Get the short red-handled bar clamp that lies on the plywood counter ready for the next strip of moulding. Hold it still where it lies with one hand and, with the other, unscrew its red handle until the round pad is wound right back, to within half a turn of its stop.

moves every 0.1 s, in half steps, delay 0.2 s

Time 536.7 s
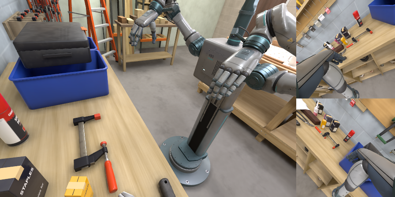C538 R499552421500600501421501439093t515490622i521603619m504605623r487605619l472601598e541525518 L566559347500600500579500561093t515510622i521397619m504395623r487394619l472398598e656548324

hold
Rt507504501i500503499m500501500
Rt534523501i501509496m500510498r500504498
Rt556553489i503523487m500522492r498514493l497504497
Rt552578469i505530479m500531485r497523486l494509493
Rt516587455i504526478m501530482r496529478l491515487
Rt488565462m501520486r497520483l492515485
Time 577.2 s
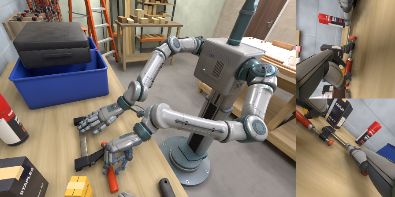C538 R465625347481598492411479460026t555604575i527641591m504650596r482642592l460620581e533558436 L483614300484574435597522502004t517466620i515428623m507467577r492471570l483469561e599593333

Lt505468481i507541483r500501496l501501496
Li507538484m500502496r500501496
Lt504467480i507539483m500501496r500501496l501500496
Rm500493508 Lm500501496r500501496l501500496
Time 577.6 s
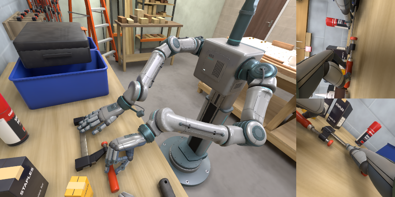C538 R465625347481598491411479460026t555604575i527641591m504649597r482642592l460620581e533558436 L483614301477569432595532501000t517463620i515433623m507466580r492470573l483469564e603601334

Lm500501496r500501496
Lm500501496r500501496l501500497
Rm500494507 L497504498501500496500t503469481m500501496r500500496
L495502497507500483500
L493500493514500466500t503470482i507538484m500500497r500500496l500499499
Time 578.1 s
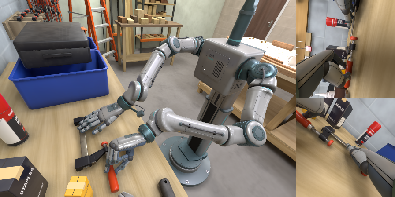C538 R465625347481598491411479460026t555604575i527641591m504650597r482642592l460620581e533558436 L483614301477569432595532501000t517462619i515433623m507467575r492471568l483470559e603601334

L491500492521500452500
L490500490524500444500
L492502490524500448500
L496502492518500459500
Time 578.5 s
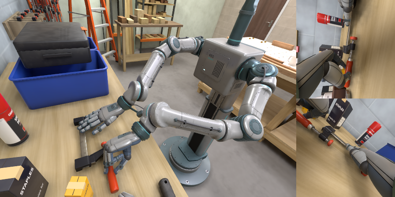C538 R465625347480598491411479460027t555604575i527641591m505650597r482642592l460620581e533558436 L482614301494579439599510503000t517462619i515433623m507468571r492471565l483469556e595592335

L497504493514498469500t502474486i506535487m500500499
L500504493509498480500t501487494i503516496r500500499
Rm499493507 L502502494t500501500i500499500m500500501r500500501l500500501
L503504495497500505500t500503500i500498500m500500501r499500500l500501500
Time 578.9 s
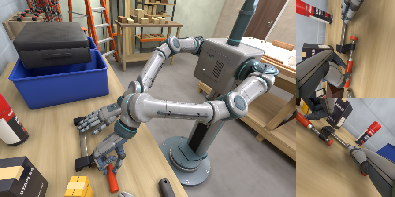C538 R465625347480598491411479460027t555604575i527641591m505650597r482642592l460620581e534558436 L482614301520585451598478502000t517462619i515433623m507468571r492471564l483469556e578576346

L505504496490500518500r500500499l501500500
L506506499487500525500r500500499l501500500
Rm499493508 L505506503485502536500i500501500l500499500
Rm500492509 L505506506478502550500
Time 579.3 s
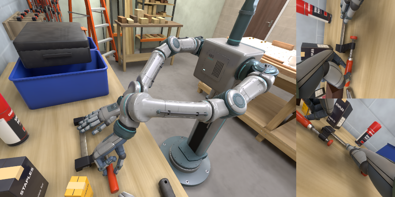C538 R465625347480598491411479460026t555604575i527641591m504650597r482642592l460620581e533558436 L482614300518585450598481503001t517464619i515429623m507467571r492472565l483469556e580578343

L507508507476502556500t498503502i500502500m499496515r499497513l499499514
Rm499493508 L505508506479502551500t499498500i501507499m499497512r499498510l500500512
L502506504485502536500t500487496i502519496m500498507r500499505l500500507e544558504
L499504502493500517500t503474488i505532490m500501497r500501496l501500498
